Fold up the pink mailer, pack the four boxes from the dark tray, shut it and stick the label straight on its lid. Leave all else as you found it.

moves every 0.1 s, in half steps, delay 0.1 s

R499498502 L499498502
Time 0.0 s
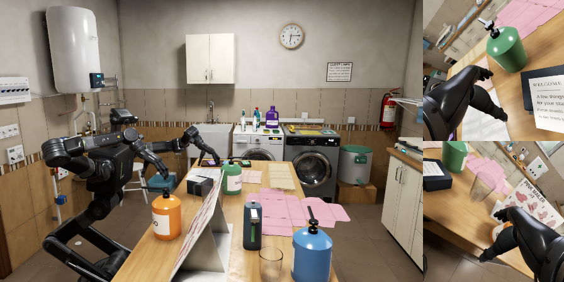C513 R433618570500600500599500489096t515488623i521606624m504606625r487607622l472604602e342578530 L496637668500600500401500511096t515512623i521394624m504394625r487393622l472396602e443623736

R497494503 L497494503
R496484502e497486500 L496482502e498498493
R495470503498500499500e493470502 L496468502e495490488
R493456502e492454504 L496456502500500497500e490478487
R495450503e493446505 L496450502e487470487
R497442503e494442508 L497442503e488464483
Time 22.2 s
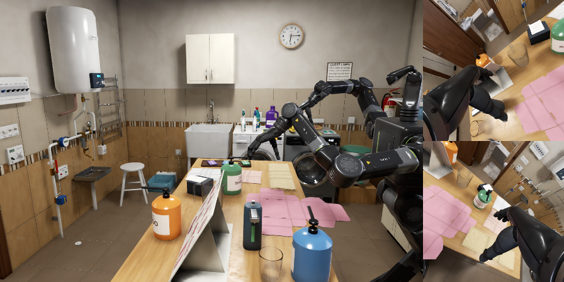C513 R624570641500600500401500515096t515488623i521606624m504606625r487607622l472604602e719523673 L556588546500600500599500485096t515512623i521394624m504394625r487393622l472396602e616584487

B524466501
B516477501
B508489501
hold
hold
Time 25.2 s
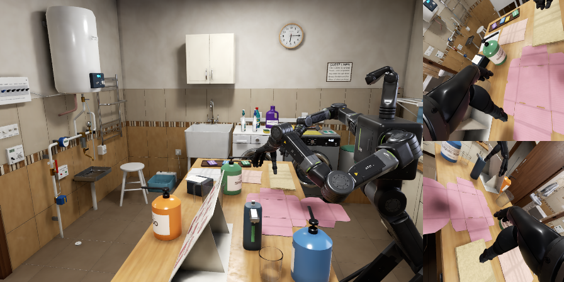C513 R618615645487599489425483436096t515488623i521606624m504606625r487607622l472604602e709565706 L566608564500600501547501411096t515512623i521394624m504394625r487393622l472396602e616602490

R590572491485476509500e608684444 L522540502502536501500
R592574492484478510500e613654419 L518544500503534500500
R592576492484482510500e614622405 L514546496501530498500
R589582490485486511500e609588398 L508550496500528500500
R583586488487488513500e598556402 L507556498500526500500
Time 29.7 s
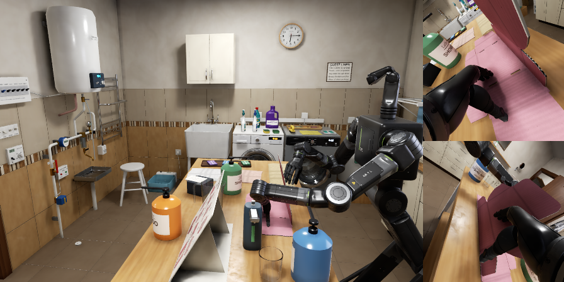C513 R609642606478595476452468418096t515488623i521606624m504606625r488607622l473605602e690639669 L567666555517599503485505401096t516512623i521394624m504394625r487393622l472396602e621616500

R445520501503516487500l498501499 Lt495497501
R466516500501508496500l500499500
R500502500499498504500l501499501 Lt495497500
R530490501498490509500r499500500l502498502
R564482501497482516500 Lm497498500
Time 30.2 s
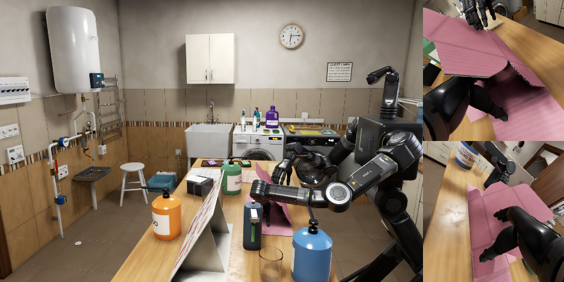C513 R598645606484597481441475423096t515488623i521606624m504606625r488607622l471605602e680639665 L567666555517599503485505401096t516512623i521394624m504393626r487393622l472396602e621616500

R588484500493474521500r499500500l501499500e585502531 Lt494497501
R597498499491470524500e602500530
R592514498487470523500e613498523
R589530493484476523500
R583542488481484523500 Lm498498500
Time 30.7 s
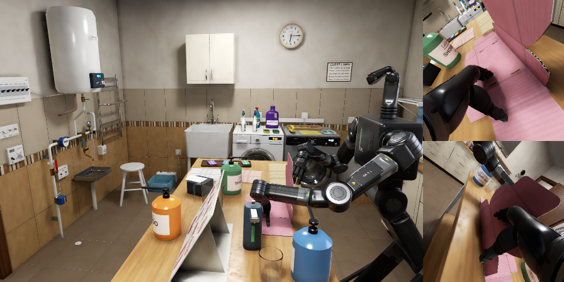C513 R619643605473592470464462415096t515488623i521606624m504606625r487607622l473601604e701639672 L567666555517599503485505401096t515513623i521394624m504394625r487393622l472396602e621616500

R579556482481490523500r501500500l498504498
R568560483483496520500
R543544489488500511500l499503498 Lt495496500
hold
Lt496496500
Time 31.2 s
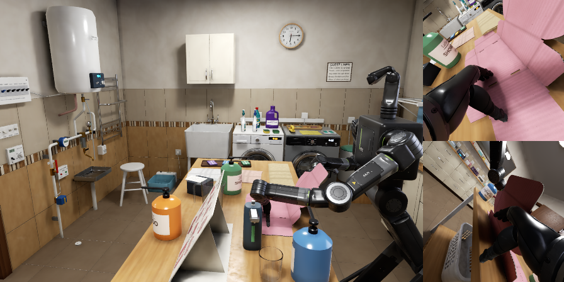C513 R637655602460580456479445420096t515488623i521606624m504606625r488607621l472604602e730637668 L567667555517599502486505401096t515513623i521394624m503393625r487393622l472396602e620616500

Rl500500501 Lt496495501
Rl500501500 Lm498499501
Lt496494501
hold
R494500501500498500500 Lt495495500
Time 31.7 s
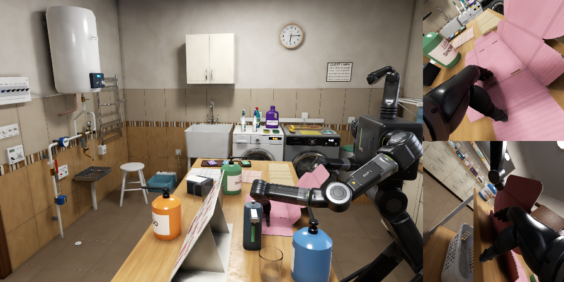C513 R637655601460580455478444420096t515488623i521606624m504606625r488607621l472605602e730637668 L567667555517599502485505401096t515513622i521394624m504393625r487393622l472396602e620616500

hold
Rl500499500 Lt495495500m498500501
R496500499500500500500 Lt493494501
hold
Lt494494501m498501502
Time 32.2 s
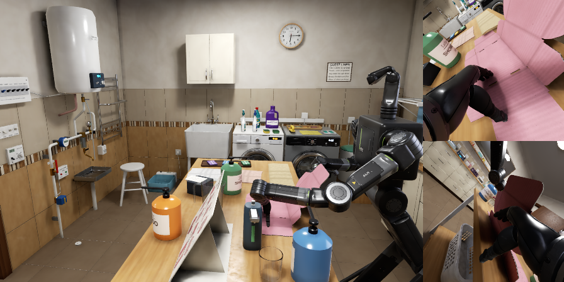C513 R636655601460580455479444420096t515488623i521606624m504606625r488607621l472604602e729637668 L567666555517599502485504401096t515512622i521394624m504392625r487393622l472396602e620616500

Lt495494501
Lm498501501
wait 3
Lm498502501
hold
R497500500
hold
R501496524501498498500 Lt496495500
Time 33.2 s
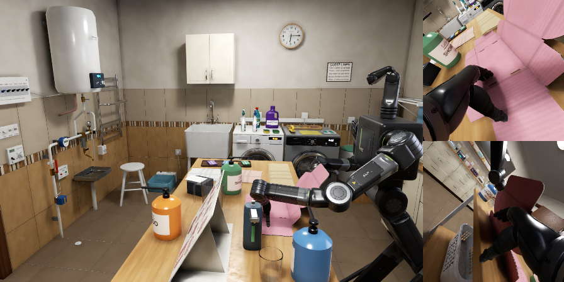C513 R636655601460580455479444420096t515488623i521606624m504606625r488607621l472604602e729637668 L567666555517599502486505401096t515512622i521394624m504393625r487393622l472396602e620616500

R505492566504496495500e512472533
R507488604507494495500 L503522500t496494501m498503501
R509486619508492494500 L502518501
R509482619509490492500l500500501 L503502500t497494501
R508476613512488489500 L501472498t498494501
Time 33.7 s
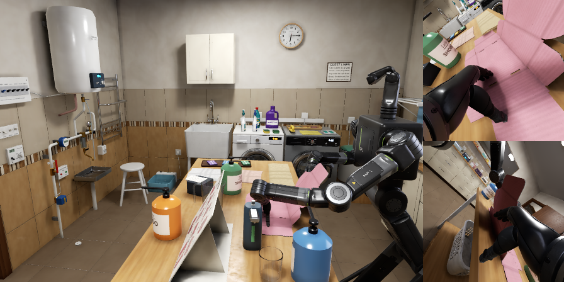C513 R639653622465583457481448416096t515488623i521606624m504606625r488607621l472604602e732629676 L567666555517599502485505401096t515513622i521394624m504393625r487393622l472396602e620616500

R491464593516484487500 L500458500497498497500
R465446565521480481500 L496460502498496499500t502502501m501500500
R443436538525478479500 L495482503496492499500t502504501m502499500
R433436525525482479500l500501500 L491492505496488499500m502498499
R433442515522484482500e373484520 L489494507496484499500t501502499
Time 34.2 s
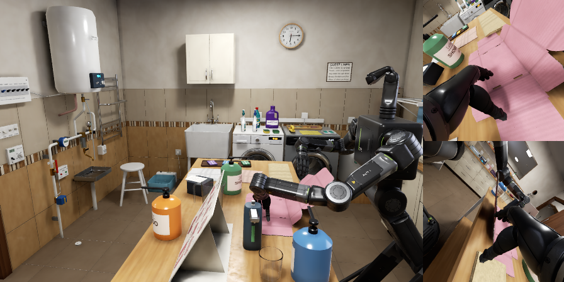C513 R633642640483593467489465407096t515488623i521606624m504606625r488607621l472604602e717616692 L566660556518598500489502401096t514511623i521394624m503395626r487393622l472396602e620615498

R436446489524484483500e368500497 L487494510494478498500
R441450459527480486500 L484494513494474498500
R449456427527482489500 L483494517493468496500e496494502
R455464404526484493500 L483496517490464497500
R468480391521488497500 L482496519488462495500
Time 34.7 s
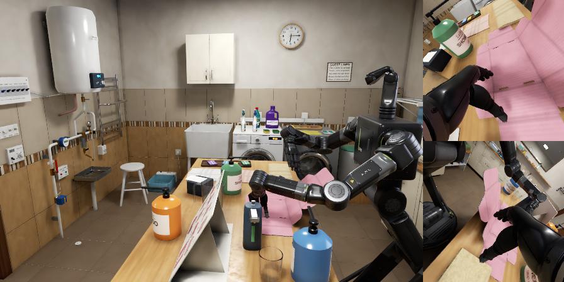C513 R618631633499599486500486401096t515488623i521606624m504606625r488607622l473603603e684615692 L562659559521598498511496401096t515512622i521394624m504394625r487393622l472396602e619614499

R483494388516490500500 L482496522491462495500
R495510392512492502500 L481494526492460494500
R500516399507494504500 L483494527491460492500
R500516418506496502500 L483494527491460492500
R502512437 L484496529491460492500
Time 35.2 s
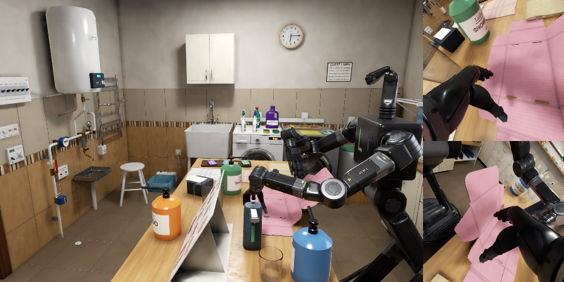C513 R615631610501600498507498400096t515488623i521606624m504606625r488607622l473603603e662618678 L558659565526596498540487409096t515512622i521394624m504394625r487393622l472396602e618613502

R501504464 L484496529492460491500
L485494531492458491500
L486494533495458491500
L486494533495460491500
R503500500 L485494534495460491500
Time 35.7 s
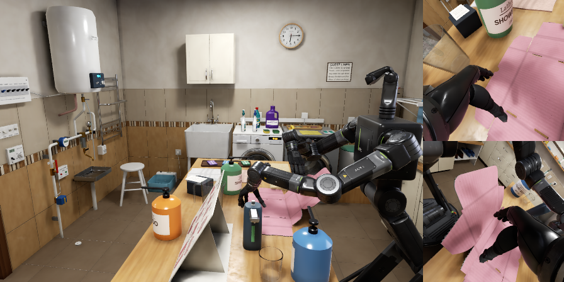C513 R615633601500600500508500400096t515488623i521606624m504606625r488607622l473603603e658619673 L553658573535593503570476432096t515512622i521394624m504394625r487393622l472396602e616611509

L484492536496460489500
L485492534496460489500
L484492536496460489500
L485492537498460490500
L485492537500462490500
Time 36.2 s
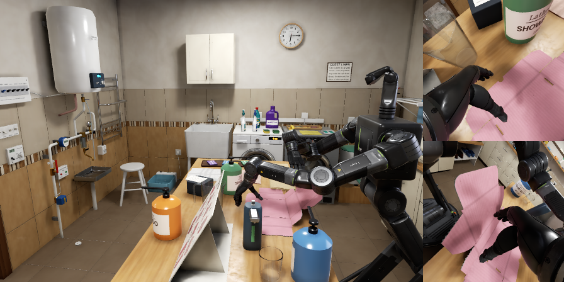C513 R615633601500600500508500400096t515488623i521606624m504606625r488607622l473603603e658620673 L549656583542590513585466461096t515512622i521394624m504394625r487393622l472396602e614607520

L490492525501474493500
L497496510500488497500
hold
hold
hold
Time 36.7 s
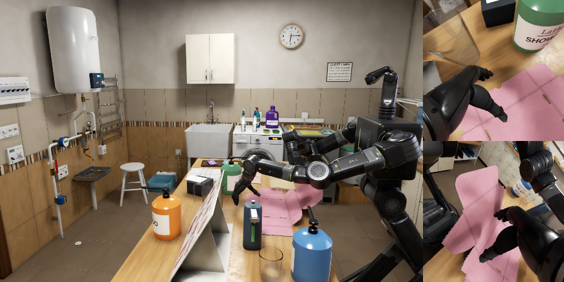C513 R615633601500600499508499400096t515488623i521606624m504606625r488607622l473603603e658620673 L547656587543588520589462475096t515512622i521394624m504394625r487393622l472396602e613604526

hold
hold
R504496498 L503496500
R505496497 L504494498
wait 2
R503498500
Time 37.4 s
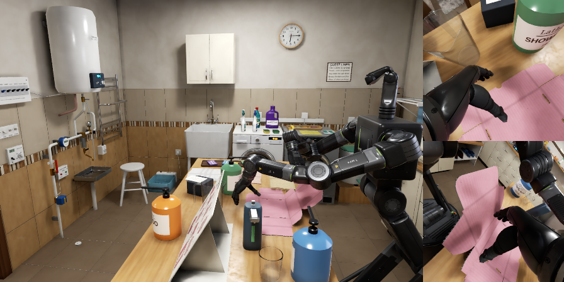C513 R615633601500600500508499400096t515488623i521606624m504606625r488607622l473603603e658620673 L547655587543588520589462474096t515512622i521394624m504394625r487393622l472396602e613604526

hold
Lt500502500
Lt517492503i501493497m500497500
Lt548463497i502480490m500484497r499493498l499498499
Lt560431480i504471482m500471491r498479491l496494496
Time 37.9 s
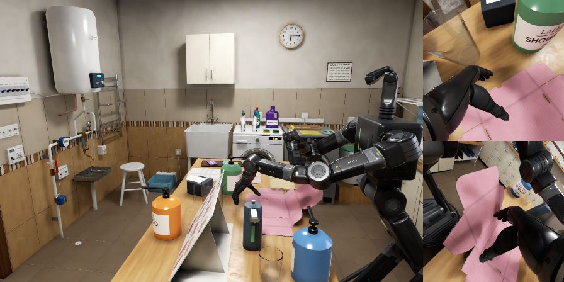C513 R615633601500600499508499400096t515488623i521606624m504606625r488607622l473603603e658620673 L547655587543588520589462474096t524509624i521392623m504392625r487393622l472396602e613604526

Lt540410460i505469476m500462482r496474486l492488490
Lt498416454m500475486r496472481l490486487
Lt478446469m500486489l492487486
Lt484480489i501496495m500493493r499494495l495493493
Lt492495498i500505504m500499498r500502501l498497496
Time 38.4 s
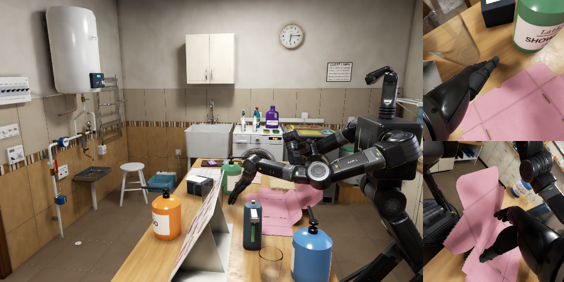C513 R615633601500600500508499400096t515488623i521606624m504606625r488607622l473603603e658620673 L547655587543588520589462474029t563400576i526360602m504352607r483358601l462382591e613604526

Lt500501501i498527512m500518511r501513509l499499498
Lt502503503i497548507m501546515r502533512l503516509
Lt504505504i497550496m501557505r503550506l506537510
Lm501544495r503547496l506544503
Lt503502500m500522492r502527493l504534493
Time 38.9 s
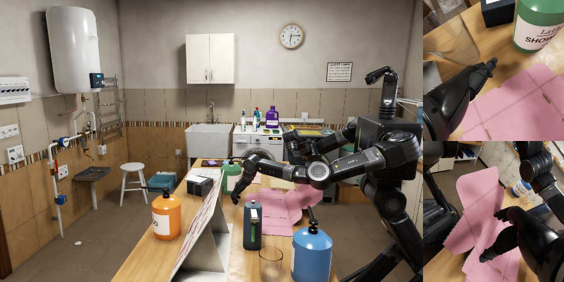C513 R615633601500600499508499400096t515488623i521606624m504606625r488607622l473603603e658620673 L547655587543588520589462474000t563403579i523413609m505402618r486402614l465406600e613604526

Lt501501500i500503498m500508496
Lr500504497
R503500497
R512504495 L501502498
R520512491 L501506498
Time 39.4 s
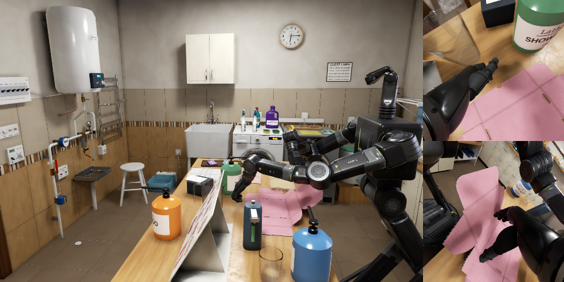C513 R615633601500600499508499400096t515488623i521606624m504606625r488607622l473603603e658620673 L547655587543588520589462474000t564404579i523419605m505416611r487422606l468431591e613604526

R529518490 L504510498
R532522490 L504512498
R533524491 L504514498
R529526493 L504516498500500497500
R525530495 L504516498
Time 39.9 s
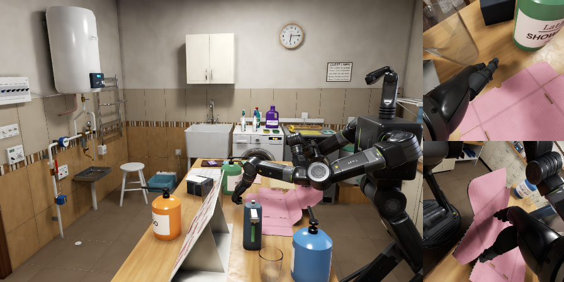C513 R622639599500600500508500400096t515488623i521606624m504606625r488607622l473603603e663623674 L548659587543588520589462474000t564404580i523419605m505416611r487422605l468431591e614605527

R525532495 L503516500
R522532495 L501514498
R522532495 L504514498
R518528497 L504512498
R517522496 L504510498
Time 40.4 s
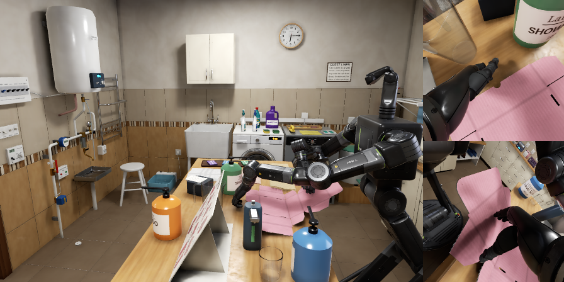C513 R627647598500600500508500400096t515488623i521606624m504606625r488607622l473603603e669626675 L548663587544588519588461474000t564404580i523419605m505416611r487422605l468431591e614605529

R511512496
hold
R501498498 L501498498
hold
hold
L522496495500500497500
